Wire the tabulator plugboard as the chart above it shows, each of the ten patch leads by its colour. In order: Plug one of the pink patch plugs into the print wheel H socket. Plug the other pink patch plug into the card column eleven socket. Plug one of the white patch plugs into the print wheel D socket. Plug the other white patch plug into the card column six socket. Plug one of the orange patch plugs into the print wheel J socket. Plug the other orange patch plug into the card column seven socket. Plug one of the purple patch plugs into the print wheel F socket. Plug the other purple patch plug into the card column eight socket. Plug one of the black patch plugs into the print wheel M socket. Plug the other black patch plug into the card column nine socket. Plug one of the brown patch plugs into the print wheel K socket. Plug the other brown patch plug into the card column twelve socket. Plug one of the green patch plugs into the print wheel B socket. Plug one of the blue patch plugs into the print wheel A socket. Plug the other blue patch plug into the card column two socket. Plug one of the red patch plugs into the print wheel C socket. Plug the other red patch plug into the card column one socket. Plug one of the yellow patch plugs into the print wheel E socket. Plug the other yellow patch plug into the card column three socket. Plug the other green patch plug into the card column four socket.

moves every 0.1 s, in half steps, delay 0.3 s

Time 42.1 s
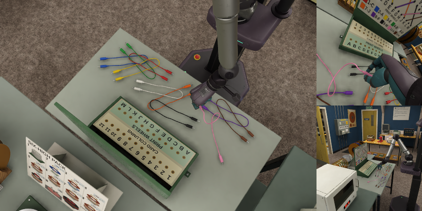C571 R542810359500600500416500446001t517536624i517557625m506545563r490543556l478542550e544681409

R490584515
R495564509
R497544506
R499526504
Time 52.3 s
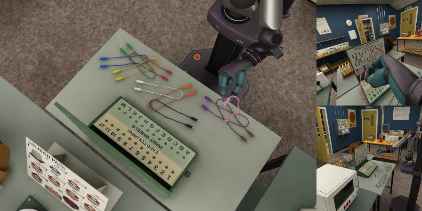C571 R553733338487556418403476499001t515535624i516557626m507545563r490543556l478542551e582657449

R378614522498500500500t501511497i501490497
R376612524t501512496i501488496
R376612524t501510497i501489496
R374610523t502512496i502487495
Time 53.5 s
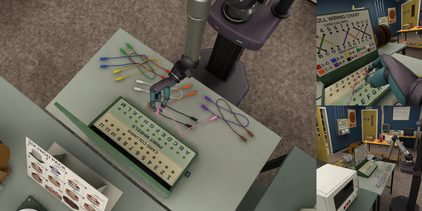C571 R494791347489555417402478498001t516535624i516557626m507545563r490543556l478542551e530688416

R470584486
R483560490
R491534493t501515495i503484494
R496516497t501509497i502489496
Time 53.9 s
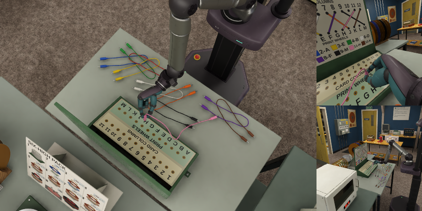C571 R483810345489555417402478498000t516536624i516557626m507545563r490543556l478542551e519705411

Rt500507498i501491497
hold
hold
R498504498t501509497i501492497
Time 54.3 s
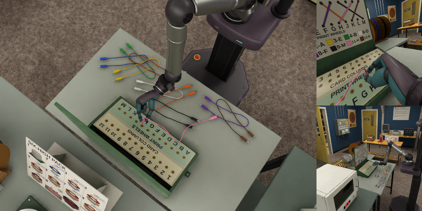C571 R482814344489555417402478498001t515535624i516557626m507545563r490543556l478542551e517710410

R497510496
R495514495
R497514496
R498512498
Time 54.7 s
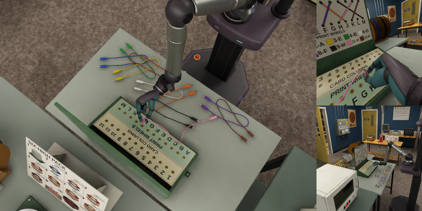C571 R482815343489555417403478498001t515535624i516557626m507545563r490543556l478542551e517711409

R498510500
R500508500
R500504502
hold
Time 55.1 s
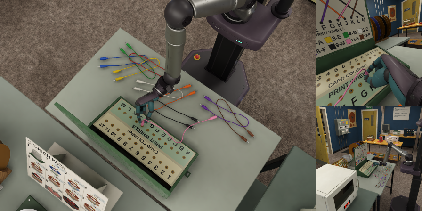C571 R481817342489555417403478498001t516535624i516558626m507545563r490543556l478542551e517713409

Rt500510497i502489497
Rt500512496i502487496
Rt500514496i502485495
R500502500t501519493i503480492
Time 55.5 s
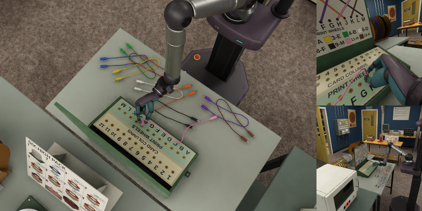C571 R481818342489555417403478498001t516535624i516558626m507545563r490543556l478542551e516713409

R498504498t501522491i504478490
R497510496499502504500
R499518494499502510500
R499522496500504512500i503477490
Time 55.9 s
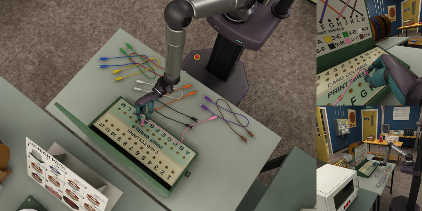C571 R481818342489555417403478498000t516536624i516557626m507545563r490543556l478542551e516714409

hold
R500516498
Rt498519493i503475489
hold
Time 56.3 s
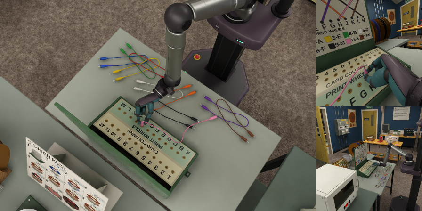C571 R480819342484553417404472500000t519537623i517558626m507545563r490543556l478542551e516717406

hold
R500502498501498494500
R500494500501498492500t497514495i503481493
R500492498501498492500t499505498i501494498
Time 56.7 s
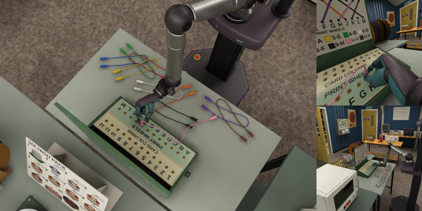C571 R480819342484553417404472501000t521538623i516558626m507545563r490543556l478542551e517717406

Rt500499500i500501500
Rt500498500i499503500
Rt500496500i499505500
Rt498494500i499508499m500499505r500500503l500498504
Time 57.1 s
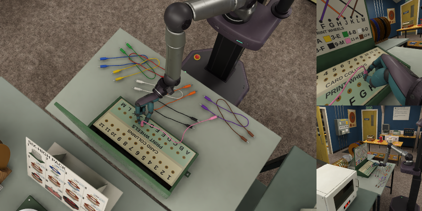C571 R481819342487554417403476499001t520535623i516558626m507545563r490543556l478542551e516715407

Rt496493500i499505499m500499504r500499504l500499503
Rt495494501m500499508r500498507l501498506
R502498502t497500501r500499504l500500503
Ri500499500m500501504r500501504l500500503
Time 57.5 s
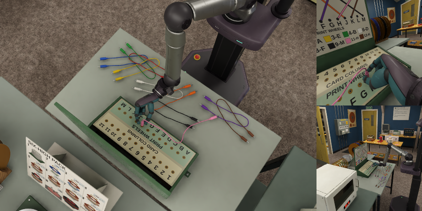C571 R480819342487554417403476499010t519529624i515565625m507544566r490542558l478541553e517715408

Rm500500502r500500502l500500502
Rm500500502r500500502
hold
Rm499500502r500499501l501500501
Rt499500500r500499501
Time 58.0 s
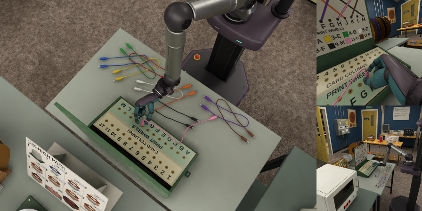C571 R481818342487554417403476499010t516529625i515565625m507543573r490541564l478540558e517715408

R502498502500498498500t499503499i500498500r500499501l501499501
R503496504501498496500t500509497i501493498m500500499r500500499l500499499
Rt500505500i500496500m500501500r500500501l500499501
R503496504501500496500i500497501
Rt500495501m500500501
Rt500496500i500496500
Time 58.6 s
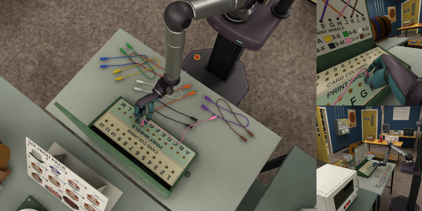C571 R481818342488555417403477498003t515534623i516560624m506543573r490540565l479539559e516714408

Ri501494500
Ri501494500
Ri501494500
Rt501506499i501495498l500500499
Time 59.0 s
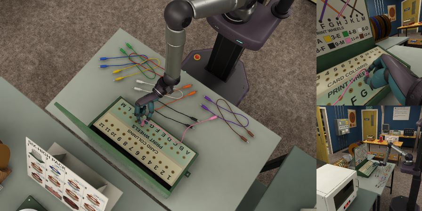C571 R481818342489555417402478499005t515530624i516557626m506543574r490540566l479539560e517714408

Rt502515496i502487494m500500497r500500497l500501498
Rt502523492i503481490l501500497
Rt503524492i504479490m500500497r500500497l501501497
R502500502500498498500m500500497r500500497
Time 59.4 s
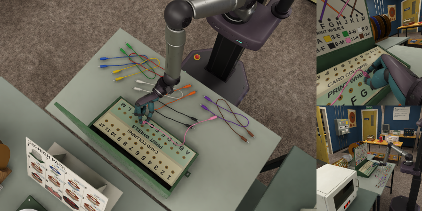C571 R481818342489555417402478499003t515530624i517554625m506543574r490540566l478539559e517714408

Rm500500497r500500497l501500498
R502504502500500500500m500500497r500500497l500500498
R502506502499502504500m500500497r500500497l500500498
R502508500499502506500
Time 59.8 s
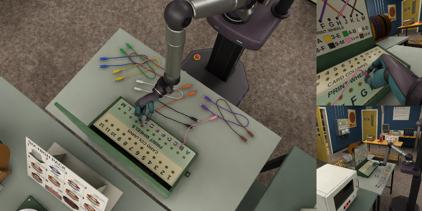C571 R481818342490556417402479498001t514532624i516554625m506544570r490540562l479540556e516713409

R500508500499502508500m500500497r500501497l500501498
R500508500
R500512500499502506500m500500497l500501498
R500514500499502506500m500501498r499501499
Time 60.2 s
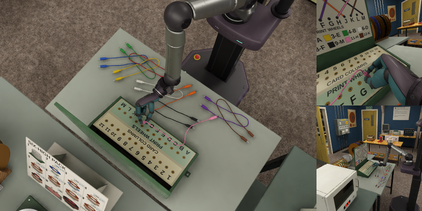C571 R481819342488555417403476499002t515532624i516554625m506544566r490540559l479540554e516715408

R500514500499502506500
hold
Rm500501499r500501499l500501499
hold
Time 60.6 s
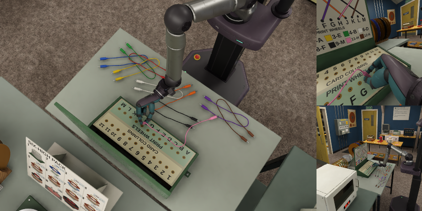C571 R481820341485553417404473500002t516532624i516553625m506545564r490542557l478541552e516718406

hold
R501502508t500520493i503482492r500501500
R503496508502500498500t500519494i503483493
R502490502503498492500t500518494i502484493
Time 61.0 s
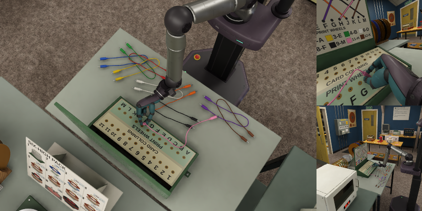C571 R481820341484553417404472500003t516532624i516553625m506546563r490542556l478542551e516718406

R501484490502496488500t501516495i498485494
R502484482t504515495
R505488478499498494500i499486494
R504492484t505514496
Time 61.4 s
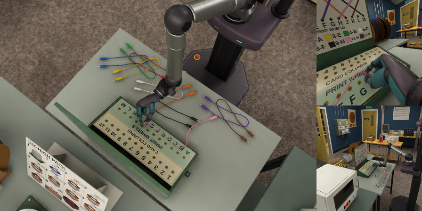C571 R481820341487555417403475499002t513533624i519554626m506546563r490543556l478542551e517716407

R503496490500500498500t503514496
hold
Ri502486495
R500498502
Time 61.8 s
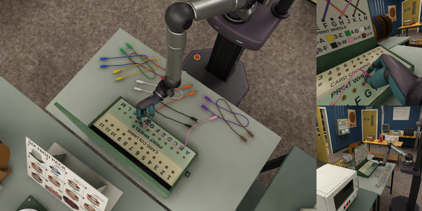C571 R482818338489555417402478498003t516532624i516554626m506546563r490543556l478542551e517714407

hold
R497498504t501513496i502487495
R493496505
R491496507
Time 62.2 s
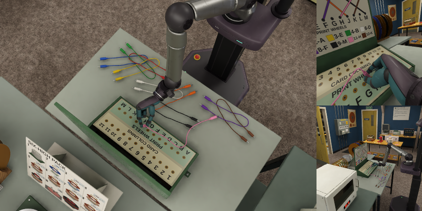C571 R482818338489555417402478498003t516532624i516555626m506546563r490543556l478542551e518714407

R493498505
R497502504
R500504502i502488495
R500506502
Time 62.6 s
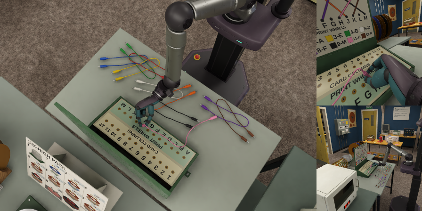C571 R481818339489555417402478498003t515532624i516555626m506546563r490543556l478542551e517714407

R500504502
R499504506t501512496
R499502510
R498502514
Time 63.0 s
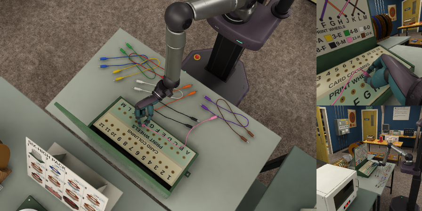C571 R481819339489555417402478498003t515532624i516555626m506546563r490543556l478542551e517715407

R498504516
R498504516
hold
R501504510
